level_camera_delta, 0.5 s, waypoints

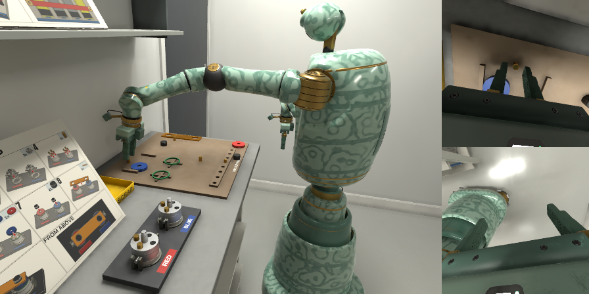R 357 564 1418, 0 100 0, 22 0 97, 110. L -326 435 938, -17 98 4, 24 1 97, 28. Base. Camera 1331, 1 39 92, 100 -3 0

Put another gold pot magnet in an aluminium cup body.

R500500500 L499510500500500500500 B500500500
